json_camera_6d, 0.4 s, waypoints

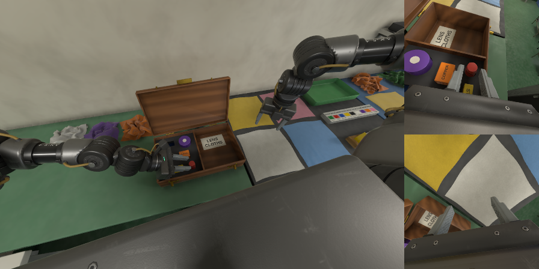R 289 -45 595, 0 57 82, 93 31 -21, 80. L -64 117 546, 76 17 62, 26 79 -55, 34. Base. Camera 610, 0 -56 -83
{"right": {"position": [0.289, -0.045, 0.595], "rotation": [0.377, -0.762, 0.527, 0.926, 0.311, -0.212], "gripper": 0.080}, "left": {"position": [-0.064, 0.117, 0.546], "rotation": [0.588, -0.583, -0.562, 0.265, 0.794, -0.547], "gripper": 0.034}, "base": [0.000, 0.000, 0.000]}

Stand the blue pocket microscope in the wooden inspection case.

{"right": {"position": [0.255, -0.106, 0.648], "rotation": [0.128, -0.820, 0.558, 0.992, 0.106, -0.073], "gripper": 0.084}, "left": {"position": [-0.198, 0.060, 0.488], "rotation": [0.290, -0.619, -0.730, 0.258, 0.785, -0.563], "gripper": 0.034}, "base": [0.000, 0.000, 0.001]}
